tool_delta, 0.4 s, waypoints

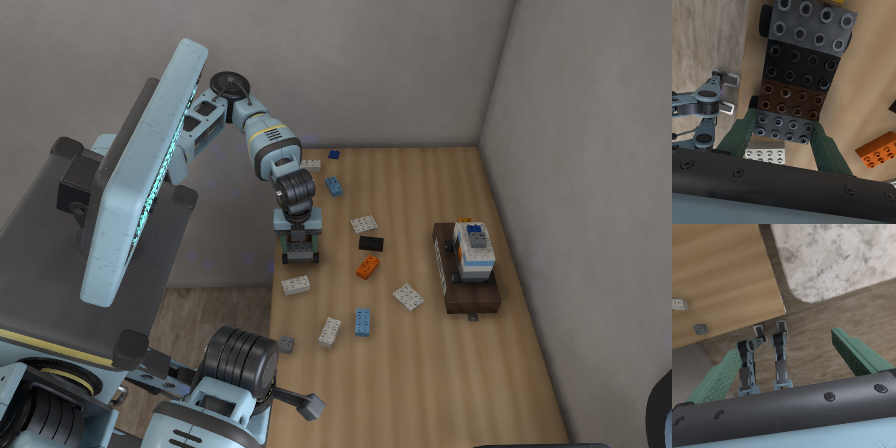R -109 771 293, 0 100 0, -6 0 -100, 110. L -89 1010 834, 0 100 0, 100 0 5, 62. Base. Camera 1066, 0 74 67, 100 0 0

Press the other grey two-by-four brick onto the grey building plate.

R502499500500500500500 L503500502500500500514
